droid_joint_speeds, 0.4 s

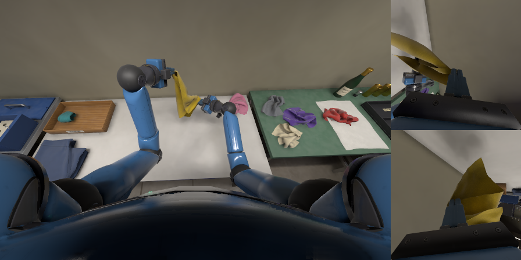R joints -6 14 95 46 -60 -70, 649 -13 254, 60 69 -40, -80 49 -35, 2. L joints -5 29 134 16 -102 -85, 595 107 503, 81 -35 -47, 49 -2 87, 2. Torso joints 752. Base. Head 0 60. Camera 97 0 861, 50 0 -87, 0 -100 0

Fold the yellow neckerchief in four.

[-0.15, -0.14, -0.08, 0.37, 0.30, 0.33, 0.96, -0.14, 0.10, -0.17, -0.27, 0.16, 0.08, 1.00, 0.000, 0.000, 0.000, 0.000, 0.00, 0.00]
